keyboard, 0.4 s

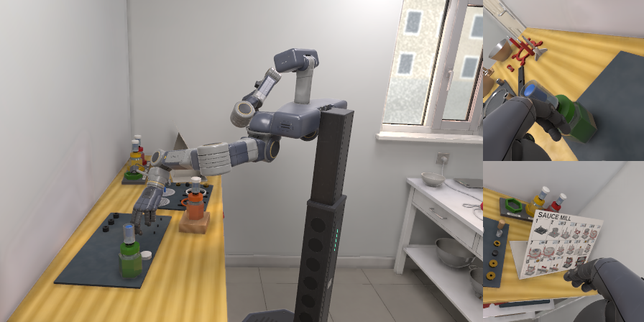R 56 337 1856, 0 100 0, -86 0 52, 96, tips 15 -12 123, 21 106 124, 4 106 125, -13 107 122, -28 104 102. L -300 608 1130, 0 100 -1, 28 1 96, 50, tips 15 -14 124, 24 -79 125, 7 -79 125, -10 -40 66, -21 -39 59. Base. Camera 739, 2 30 95, 100 -6 0

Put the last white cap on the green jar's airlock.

L> d3 f69 w9 x1
